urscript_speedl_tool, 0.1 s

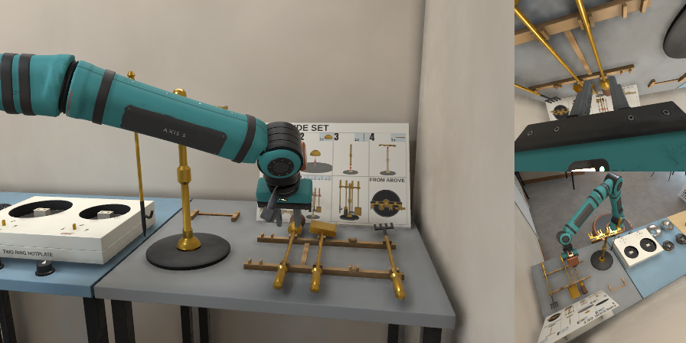R 62 331 923, 11 82 56, -98 0 19, 30. Base. Camera 425, 0 23 97, 100 2 0

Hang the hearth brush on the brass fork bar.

speedl(in_tool([0.024, 0.000, 0.109, 0.00, 0.00, 0.00]), a=5)
rq_move(196)
set_base([0.000, 0.000, 0.00])
